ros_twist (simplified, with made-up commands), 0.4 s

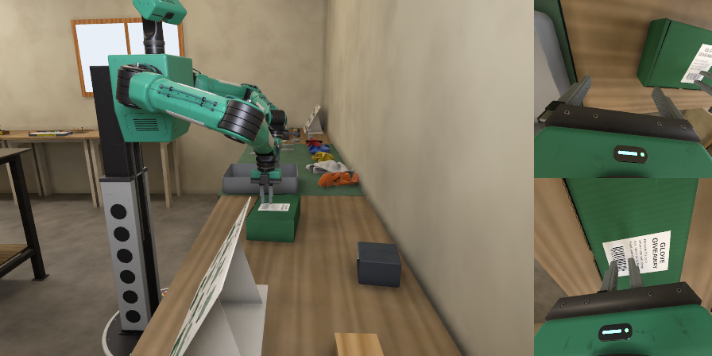R 463 -81 110, 0 -1 -100, 99 -11 0, 19. L 485 170 183, -2 -17 -98, -11 -98 17, 110. Base. Camera 553 -1357 569, -7 96 -28, 100 6 -2

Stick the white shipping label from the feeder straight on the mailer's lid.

right_twist: {linear: {x: -0.005, y: -0.035, z: 0.046}, angular: {x: 0.00, y: 0.00, z: 0.00}}
right_gripper: {position: 0.059}
left_twist: {linear: {x: -0.001, y: 0.001, z: 0.000}, angular: {x: 0.00, y: 0.00, z: 0.00}}
left_gripper: {position: 0.110}
cmd_vel: {linear: {x: 0.000, y: 0.000}, angular: {z: 0.000}}
